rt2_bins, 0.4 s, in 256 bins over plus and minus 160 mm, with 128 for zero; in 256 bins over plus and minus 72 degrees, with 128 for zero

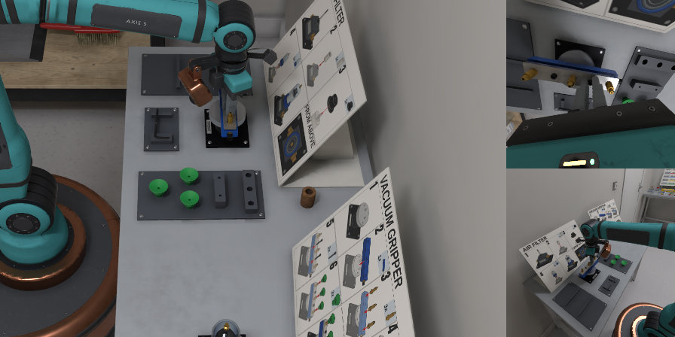R 540 -24 104, 0 0 -100, 35 -94 0, 8. Camera 343 -1339 1370, 13 66 -74, 99 -12 7

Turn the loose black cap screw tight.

0 128 128 128 128 128 128 212
